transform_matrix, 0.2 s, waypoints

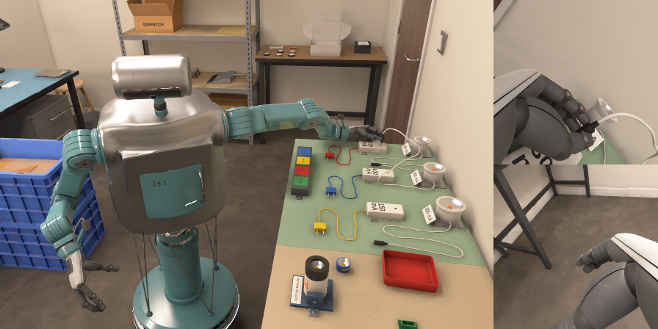R 357 -241 747, 15 72 -68, 87 -43 -26, 96, tips 15 -12 123, 21 106 124, 4 106 125. L 33 887 858, 91 41 -6, 41 -91 10, 7, tips 15 -35 124, 24 -57 125, 7 -59 125. Base. Camera 1236 -105 1591, -82 27 -50, 33 94 -3
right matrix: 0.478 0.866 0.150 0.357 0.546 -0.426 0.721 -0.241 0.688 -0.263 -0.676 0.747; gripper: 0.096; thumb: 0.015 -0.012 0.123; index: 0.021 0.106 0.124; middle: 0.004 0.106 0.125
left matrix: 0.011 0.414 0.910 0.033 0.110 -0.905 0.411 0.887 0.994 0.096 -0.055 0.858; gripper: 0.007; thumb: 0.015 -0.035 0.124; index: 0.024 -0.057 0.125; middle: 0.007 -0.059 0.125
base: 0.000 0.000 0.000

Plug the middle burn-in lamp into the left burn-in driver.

right matrix: 0.478 0.866 0.150 0.357 0.546 -0.426 0.721 -0.241 0.688 -0.262 -0.677 0.748
left matrix: 0.010 0.413 0.911 0.032 0.109 -0.906 0.410 0.887 0.994 0.095 -0.054 0.849; gripper: 0.000; thumb: 0.018 -0.057 0.116; index: 0.022 -0.047 0.122; middle: 0.005 -0.049 0.121
base: 0.000 0.000 -0.001
